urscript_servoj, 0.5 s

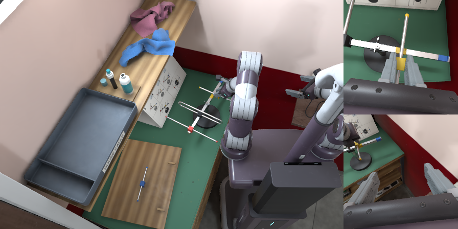R joints 14 -19 31 144 108 44 21, 357 -114 334, 64 51 -57, 67 -73 10, 94. L joints -10 18 31 115 95 -33 151, 420 245 193, 28 49 -82, 87 -49 1, 21. Torso joints 775. Base. Camera -467 349 1475, 51 9 -86, 3 -100 -9
servoj([0.2502, -0.3302, 0.5428, 2.5086, 1.8899, 0.7594, 0.3748]) # right
rq_move(0) # right
servoj([-0.1811, 0.3102, 0.5428, 2.0023, 1.6621, -0.5689, 2.6374]) # left
rq_move(199) # left
set_torso([0.775])
set_base([0.000, 0.000, 0.0000])

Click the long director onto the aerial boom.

servoj([-0.1178, 0.3315, 0.5448, 1.9679, 1.6158, -0.5494, 2.6106]) # left
rq_move(255) # left
set_base([0.000, 0.000, -0.0001])
